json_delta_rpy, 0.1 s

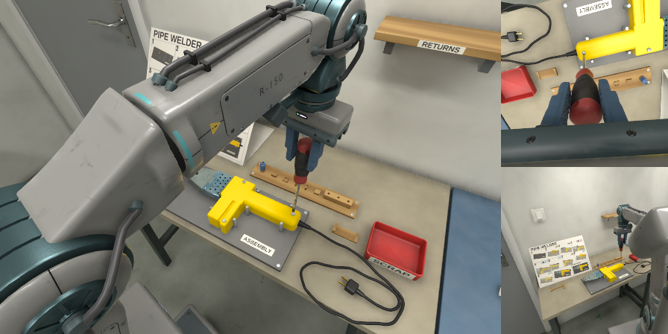R 490 -33 225, -1 1 -100, -6 100 1, 32. Camera 192 -193 567, 49 46 -74, 67 -74 -3

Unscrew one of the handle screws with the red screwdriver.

{"arm": {"position": {"x": 0.0, "y": 0.1, "z": -0.6}, "rotation": {"roll": -0.2, "pitch": 0.0, "yaw": -13.0}, "grip": 0.21}}
